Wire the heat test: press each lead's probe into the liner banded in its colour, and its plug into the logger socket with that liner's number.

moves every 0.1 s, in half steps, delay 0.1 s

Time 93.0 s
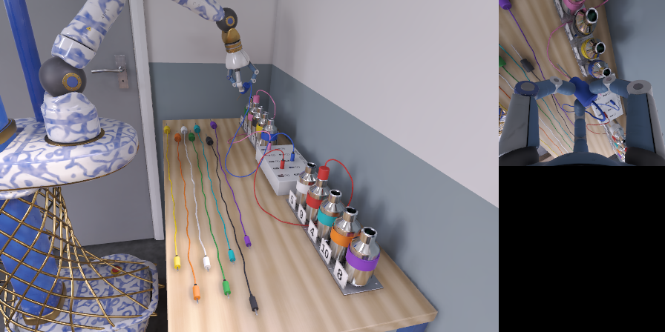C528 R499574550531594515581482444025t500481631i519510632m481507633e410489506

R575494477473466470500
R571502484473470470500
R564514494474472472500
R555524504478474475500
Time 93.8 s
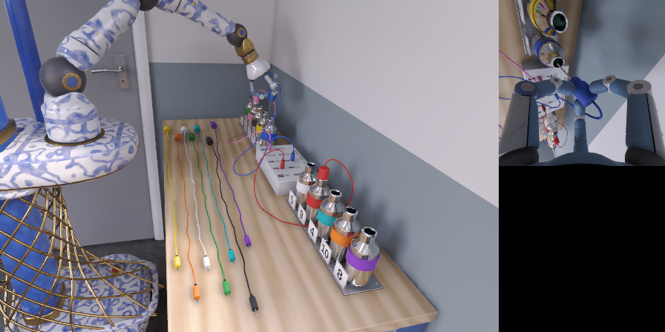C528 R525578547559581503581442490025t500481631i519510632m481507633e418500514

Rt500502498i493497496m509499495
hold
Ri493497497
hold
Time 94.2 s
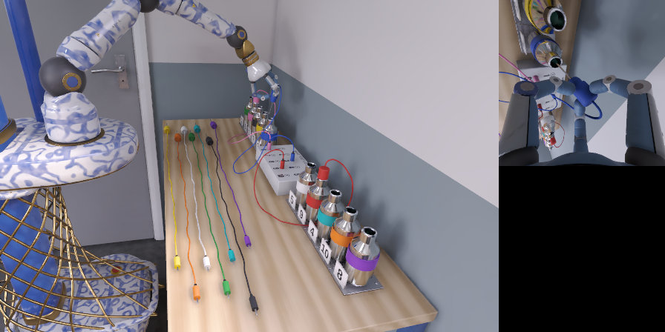C528 R526579547560580503580440492025t500480631i519510632m481507633e418501515

hold
hold
hold
hold
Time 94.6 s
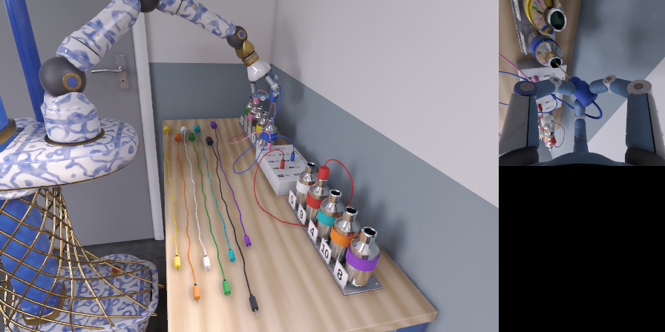C528 R526579547560580503580440492025t500480631i519510632m481507633e418501515

hold
hold
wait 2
R498506499498500491500
R495510497496500484500
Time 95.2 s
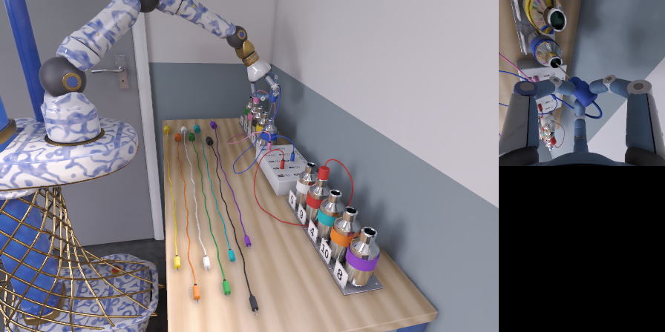C528 R526579547560580503580440492025t500480631i519510632m481507633e418501515

R492514498495500480500
R493518496494500478500
R495526497496500484500i492498497
R496532499498500493500i491497496m509498495
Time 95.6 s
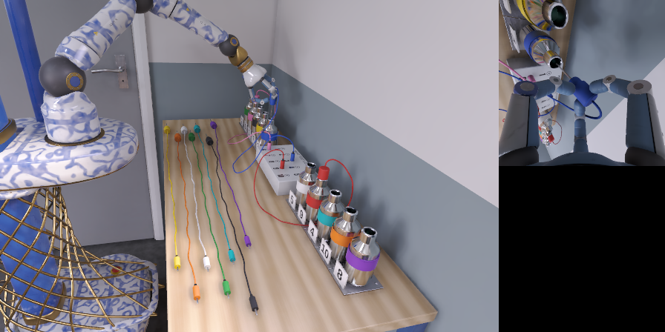C528 R525582546571571500571430494025t500480631i519510632m481507633e411503522

R498538499499500498500i492498497
R500538500
R500532500
R499528498
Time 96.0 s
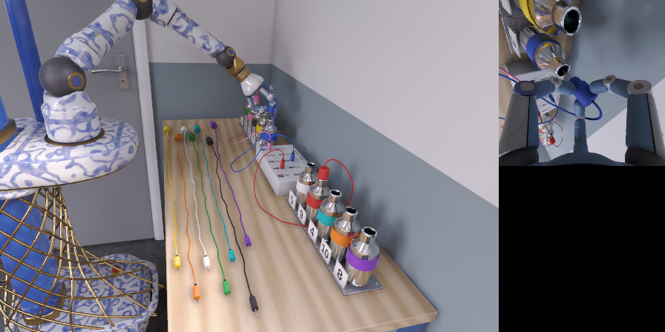C528 R525590546573568499568427495025t500481631i519510632m481507633e411508527

R498518499t500503499i491496496m510498495
R500510500i490495495m512496494
Rt500502500i489495494m513495493
Rm512495493
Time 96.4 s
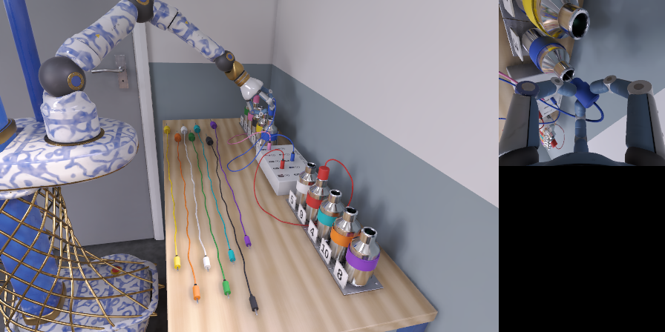C528 R524593546573568499568427495024t500482630i519511632m481508633e411510528

hold
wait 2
R502502501t500501500i491496496m509496495
R502500501i497499499m503499499
R502498501t500499500i500501500m500501500
